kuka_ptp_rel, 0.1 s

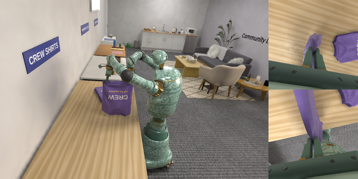R joints 132 -17 -89 74 160 -111 108, 324 165 1174, -1 -1 -100, 34 -94 0, 7. L joints 135 40 -110 93 144 -110 104, 521 235 1174, 16 7 -98, 34 -94 -1, 8. Torso joints 320. Base. Camera -7 1409 1781, 20 -86 -46, -96 -27 9

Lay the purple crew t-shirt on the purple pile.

R: PTP_REL {A1 -0.03, A2 0.21, A3 0.02, A4 0.25, A5 -0.06, A6 0.08, A7 0.01}
R: GRIP(5.1)
L: PTP_REL {A1 0.00, A2 -0.17, A3 -0.01, A4 -0.08, A5 0.04, A6 0.00, A7 0.07}
L: GRIP(5.4)
SET_base({forward 0.2, left -1.6, turn_left -0.01})
